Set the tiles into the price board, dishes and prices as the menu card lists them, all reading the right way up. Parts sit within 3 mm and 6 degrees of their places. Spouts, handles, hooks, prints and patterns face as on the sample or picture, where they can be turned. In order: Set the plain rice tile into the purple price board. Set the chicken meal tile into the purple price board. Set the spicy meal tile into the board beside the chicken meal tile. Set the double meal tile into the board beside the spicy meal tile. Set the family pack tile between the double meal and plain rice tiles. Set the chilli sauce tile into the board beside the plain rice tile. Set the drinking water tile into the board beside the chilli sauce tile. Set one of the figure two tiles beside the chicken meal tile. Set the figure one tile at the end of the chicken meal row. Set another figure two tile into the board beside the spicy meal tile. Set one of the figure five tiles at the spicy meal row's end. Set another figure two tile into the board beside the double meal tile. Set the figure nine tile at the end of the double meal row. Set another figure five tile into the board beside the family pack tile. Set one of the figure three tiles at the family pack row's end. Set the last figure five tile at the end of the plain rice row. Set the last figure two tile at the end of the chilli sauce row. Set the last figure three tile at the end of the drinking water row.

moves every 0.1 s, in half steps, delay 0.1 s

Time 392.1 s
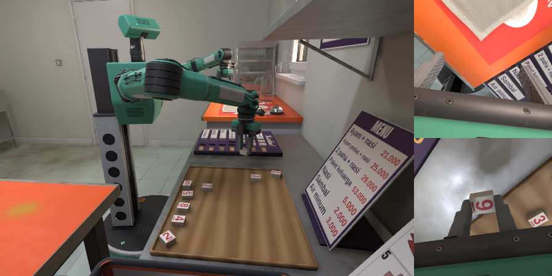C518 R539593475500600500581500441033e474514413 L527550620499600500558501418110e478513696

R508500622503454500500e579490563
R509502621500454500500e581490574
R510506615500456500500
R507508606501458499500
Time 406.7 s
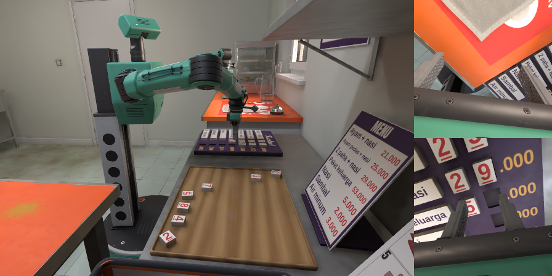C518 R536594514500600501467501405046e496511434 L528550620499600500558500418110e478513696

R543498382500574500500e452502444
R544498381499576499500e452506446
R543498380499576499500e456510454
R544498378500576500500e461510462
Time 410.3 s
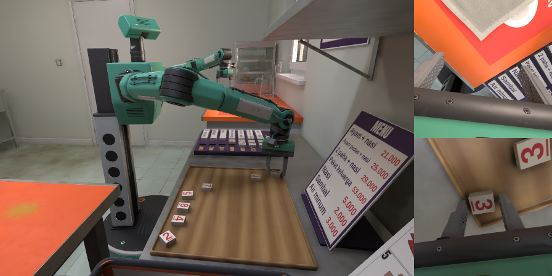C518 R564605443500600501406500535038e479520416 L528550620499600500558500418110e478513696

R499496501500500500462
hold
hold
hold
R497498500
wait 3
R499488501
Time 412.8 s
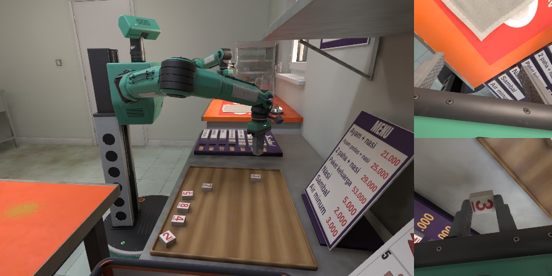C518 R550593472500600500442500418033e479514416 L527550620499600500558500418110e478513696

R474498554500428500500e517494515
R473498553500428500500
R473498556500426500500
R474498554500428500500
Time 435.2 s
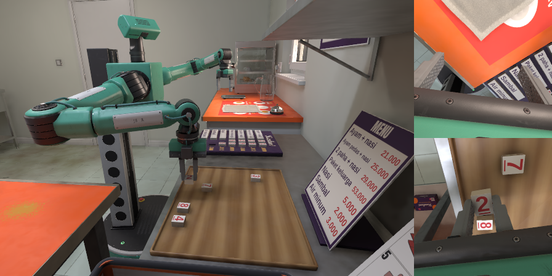C518 R486593419500600499599500486027e397541398 L528549620499600500558501418110e478513696

R523498629501556499500e584466484
R523498629501556499500e599458486
R523498629501556499500
R523500629503556500500
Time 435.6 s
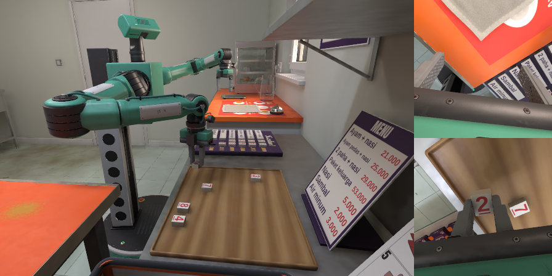C518 R491592446500600499585499447027e417532395 L527550620499600500558501418110e478513696

R525498631503556500500
R525498631503556500500e656436528
R525498631501556499500e660434544
R523500629501556499500
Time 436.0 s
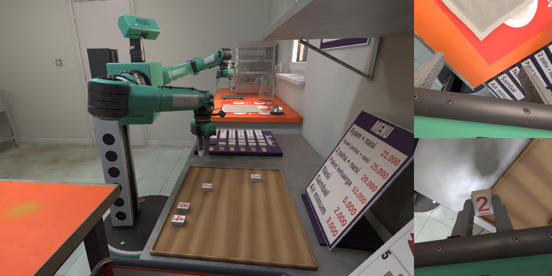C518 R496592474500600500556500417027e449519400 L528549620499600500558501418110e478513696

R523502629501556499500
R523502629503556500500
R522506625503556500500e635474598
R519510614501550499500e615482598
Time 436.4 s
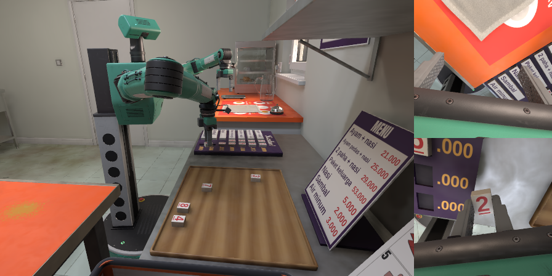C518 R501593501500600500517500401027e480512418 L528550620499600500558501418110e478513696

R517512591501540499500e585494582
R511512564503528500500
R506508536503514500500
R502504514
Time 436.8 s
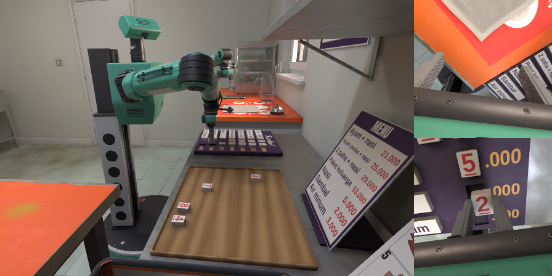C518 R505596518500600500491500400027e493511431 L528550620499600500558500418110e478513696

R500502503
hold
hold
hold
hold
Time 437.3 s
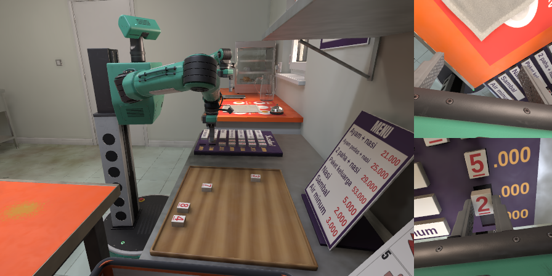C518 R505596519500600501490501400027e494511431 L527550620499600500558500418110e478513696

hold
R497500497
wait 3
R499508499
R497518500
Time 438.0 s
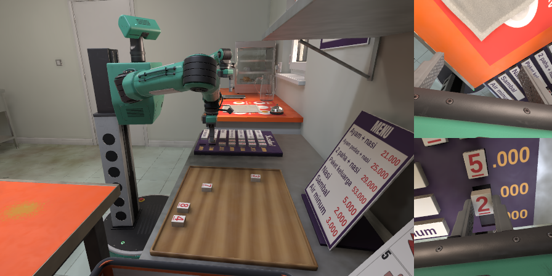C518 R505597519500600501490501400027e494512431 L527550620499600500558500418110e478513696

R497520500
R497518500
R497514500
R497510500
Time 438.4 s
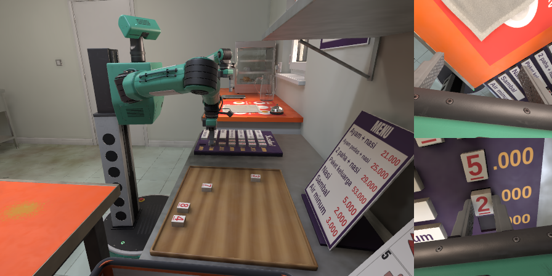C518 R505601519500600501490500400027e495515432 L528550620499600500558500418110e478513696

hold
hold
R499500499500502500510
R499500499500502500507
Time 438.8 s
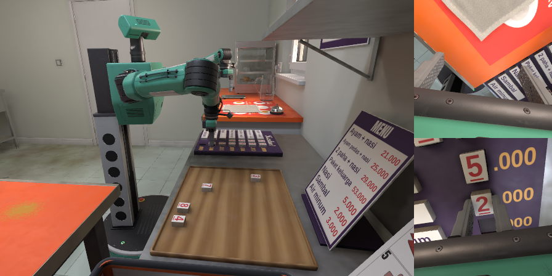C518 R505602519500600501490501400027e495515432 L527550620499600500558500418110e478513696

R499500499500500500500
hold
hold
hold
R499492501
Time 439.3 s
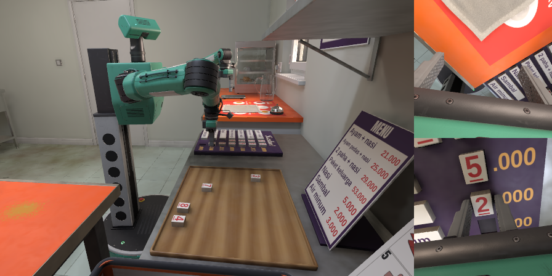C518 R505602518500600501490501401034e495515432 L527550620499600500558500418110e478513696

R499484501
R499476499
R500470494
R506470483
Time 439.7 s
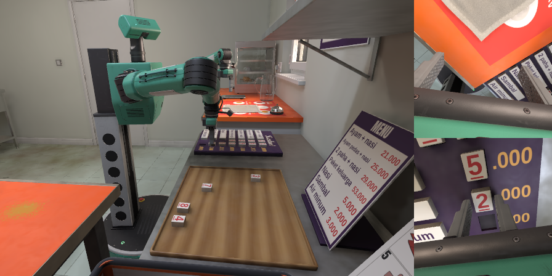C518 R505598518500600501490501401034e493513431 L528550620499600500558500418110e478513696

R514474465500500500506e472484474
R527482436500502500500
R536490413
R545496394500504500500
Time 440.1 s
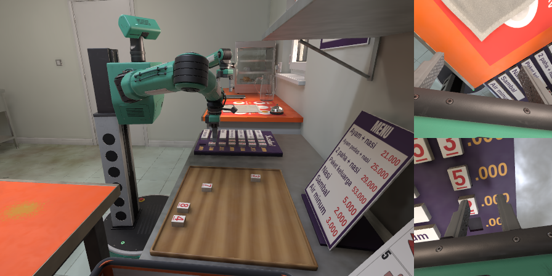C518 R511594506500600501489501401040e483512421 L527550620499600500558500418110e478513696

R551498385e427512440
R553498381499504499500e431510450
R553498381499504499500e436512459
R551498383500504500500e449516469
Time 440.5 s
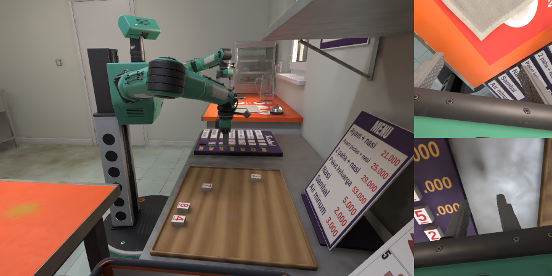C518 R522594480500600501486501401040e467515409 L527550620499600500558500418110e478513696

R551500383499504501500e460516475
R553500381497504500500e471512484
R553504384499504499500e479510490
R551504391499504499500e485506493
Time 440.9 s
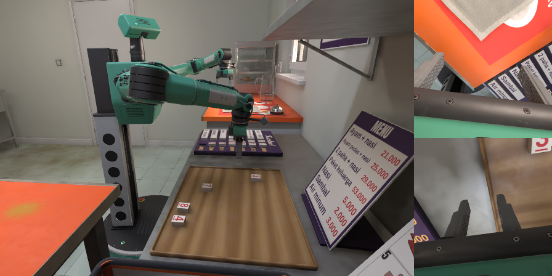C518 R534594455500600501483501401040e459518404 L527550620499600500558501418110e478513696

R545504399499504499500e494506497
R535506420499504499500e504504502
R526506443
R514504471
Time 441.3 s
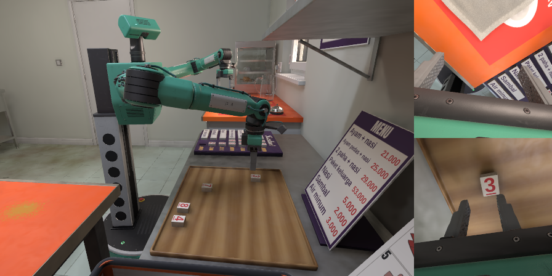C518 R542596436500600501481501402040e457519403 L528550620499600500558501418110e478513696

R505502490
hold
hold
hold
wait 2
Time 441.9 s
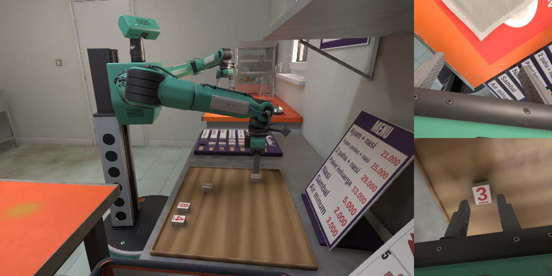C518 R543597435500600501481501402040e458519403 L527550620499600500558501418110e478513696

R498496504
hold
hold
hold
R499510501
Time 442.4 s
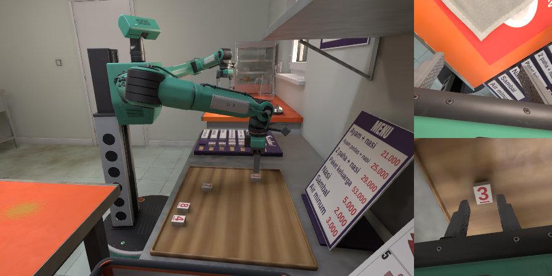C518 R543596435500600501481501402040e458519403 L527550620499600500558501418110e478513696

R497524500
R497530500
R499526501
R499520501
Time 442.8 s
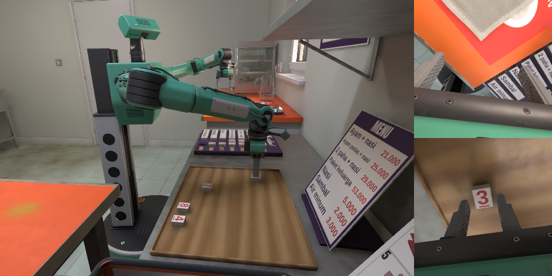C518 R543602435500600501481501402040e459520404 L528550620499600500558501418110e478513696

R497514500
R499506501
R499502501
hold
